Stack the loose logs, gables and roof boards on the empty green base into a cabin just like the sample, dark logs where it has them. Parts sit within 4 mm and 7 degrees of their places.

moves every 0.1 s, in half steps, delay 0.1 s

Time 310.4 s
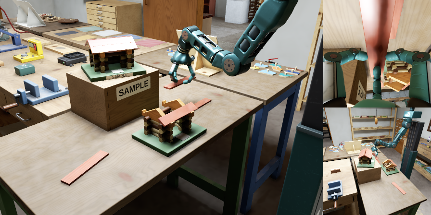C526 R521626581491597476532480407037t500469638i526515638m483510634e573587531

R464480380480500481500
R454492382481500479500
R443500386481502479500
R433504389481502479500
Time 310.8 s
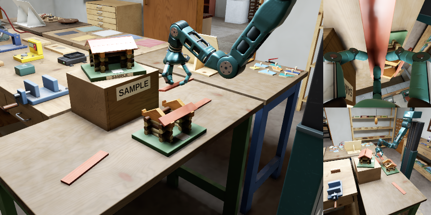C526 R514621555503593464527464410037t500469638i526515638m483510634e566586525

R430506396484500482500
R437508413486500486500
R449510433489502488500i492494496
R465512458492502494500
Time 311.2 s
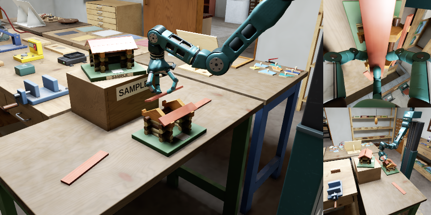C526 R500622532516587453520451415037t500469638i526515638m483510634e553581520

R481512476495500496500i492494496
R493508489i493494496
Ri493494496
Ri493494496
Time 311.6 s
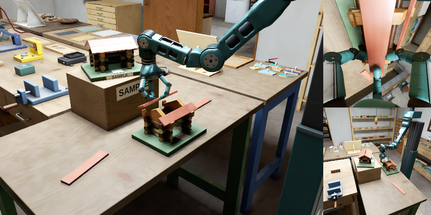C526 R495624526519584450517447417037t500469638i525515638m483510634e548577518

Ri493494496
R499502502i493494496
R496510505499500502500i493494496
R496516507i493494496
R498518506i493494496
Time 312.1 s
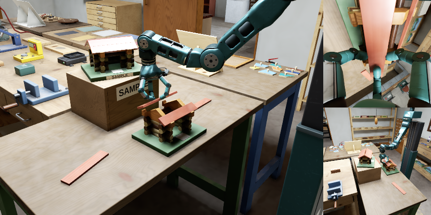C526 R495626526519584449518446418037t500469638i525515638m483510634e548577519

R499516504i493494496
R501516498i493494496
R507516495i493494496
R507512495i493494496
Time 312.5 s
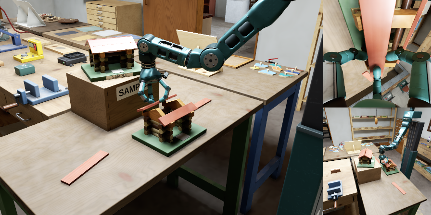C526 R494629527519584449518446418037t500469638i525515638m483510634e549577519

R501508498i493493496
R499506502i493493496
Ri493493496
R499502502t500506497i493493496
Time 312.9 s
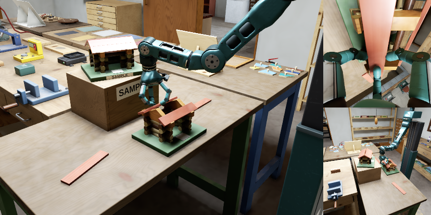C526 R495631526519584449518446418037t500469638i525515638m483510634e549578518

Ri493493496
Ri493493496
Ri493493496
Rt500504498i495495497
R500498500t500501499i498498499
Rt500499501i501500500
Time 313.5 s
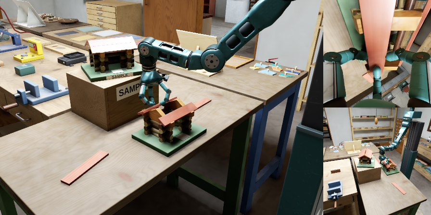C526 R495632526519584449518446418037t500469638i525515638m483510634e549578519

R499496502i501501500m499501500
R499496504t500498504i502501500m498501500
R499496504i503501500m497502500
R499496502t500496506i505503504m494504501
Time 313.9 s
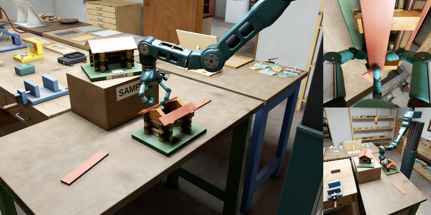C526 R495631527519584449518446418040t500467641i527515638m482511634e549578519

R497492503t500497502i504502503m490506505
R496486505t500499499m491505506
R497480503t500501496m493504505
R500474503
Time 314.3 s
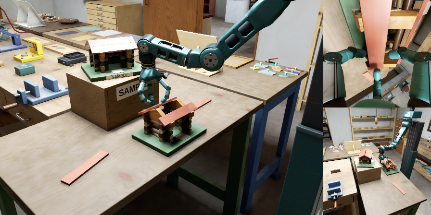C526 R494629527518584449518446418052t500464643i531518641m472516639e548577519

R508464519505504497500
R518458541514512493500t500498501i502501502m497501503
R534464569524520489500t500498503
R547474590533528488500i501501502
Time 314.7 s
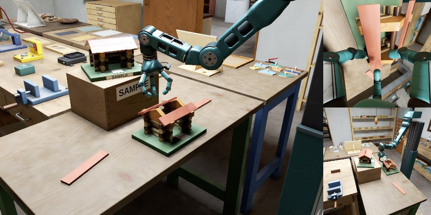C526 R497621534518587454511452413056t500464641i532518642m469518642e548576521

R559484602537534486500t500499501
R566490603540536486500
R572496598540538489500
R579502593542540493500
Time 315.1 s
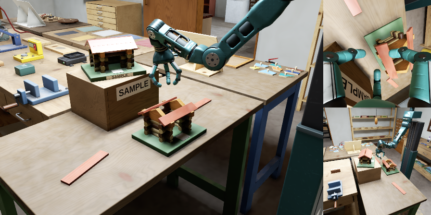C526 R510618556517595475484478404058t500463643i533519643m468519643e552578524

R588512588541540494500
R592522580539538496500
R594540572540536499500
R589556562536534501500
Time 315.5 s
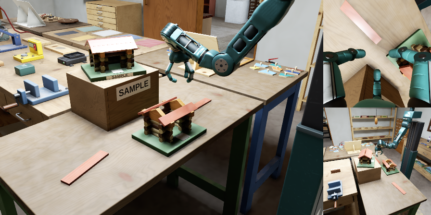C526 R529621575516599499455507411058t500463643i532519643m468519643e562584525

R576578549530528501500
R561596537524522502500
R539596522516514503500
R520582511509506502500
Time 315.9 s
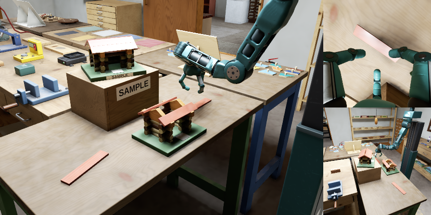C526 R544639586516597516439522424058t500463643i532519643m468519643e574590521

R507560504
R503540500
R500518500
hold
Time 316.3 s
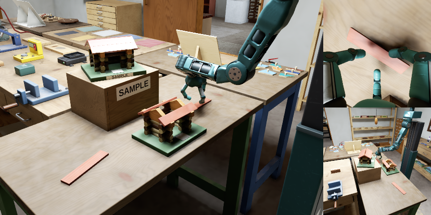C526 R546650587515597518437524426058t500463643i532519643m468519643e576591521

R500500500
hold
R502502501
R511508512500502500500
R518516522
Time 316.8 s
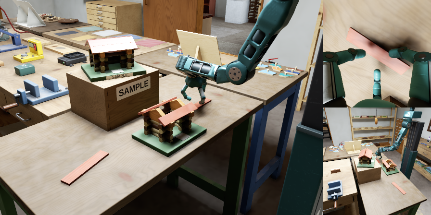C526 R546651587515597518437524426058t500463643i532519643m468519643e576591521

R518518522
R513520516
R506524508
R503526503
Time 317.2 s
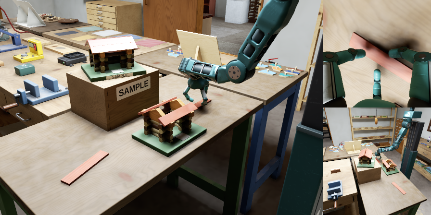C526 R549655591515597518437524426058t500463643i532519643m468519643e576591523

R500520500
R500514500t500502498i497498496m503499496
R500510500t500509493i493496493m507496493
R500508500t500512494i490494494m510494494
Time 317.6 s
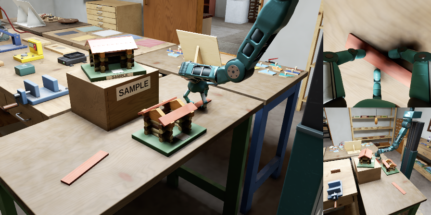C526 R550659591515597518437524426054t500464642i530518641m469518641e576590524

R500506503i491495497m509495497
R502506501i502501500m498501500
hold
Rt500500501i499499499m501499499
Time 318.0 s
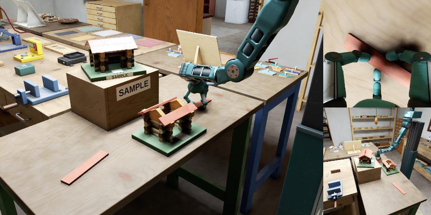C526 R550660592515597518437524426041t500475637i527515637m473515638e575590524

Rt500492503i494497497m506496497
Rt500494502i493496497m508496497
hold
hold
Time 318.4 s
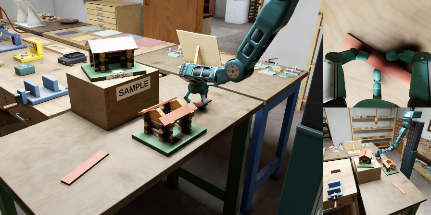C526 R550660592515597518437524426044t500470638i526515637m474515637e575590524

R500494500504500501500
R500488500507500504500
R501474498512500507500
R500458497520500511500
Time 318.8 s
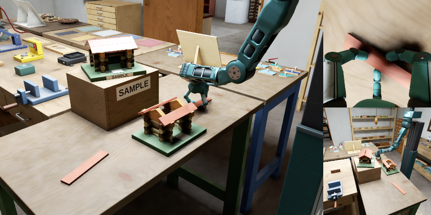C526 R550659592514597522436525427044t500469639i526515637m474515637e576591523

R501438493532502518500
R501420493539504524500
R499400486546508535500
R495384481551514545500
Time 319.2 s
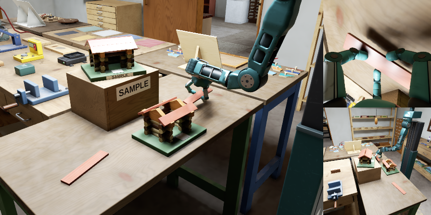C526 R549643591500589545430532436044t500469639i526515637m474515637e586595513

R490378471548520558500
R485380462540524569500
R478396454524526579500
R473414447507526586500
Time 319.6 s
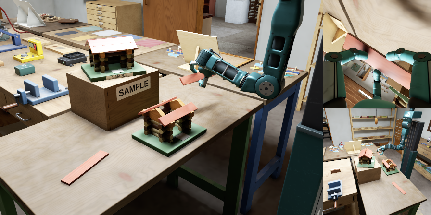C526 R546617584474564573411513457044t500469639i526515637m474515637e598597501

R472438443490522588500
R468456441477520585500
R468472441466516583500
R468484441457514578500
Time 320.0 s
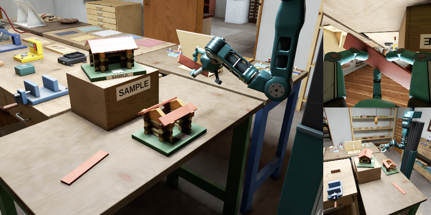C526 R539604572451546574416452475044t500469639i526515637m474515637e605597498

R468492438448512573500
R467498437440512570500
R467500439435512563500
R466500441429512555500
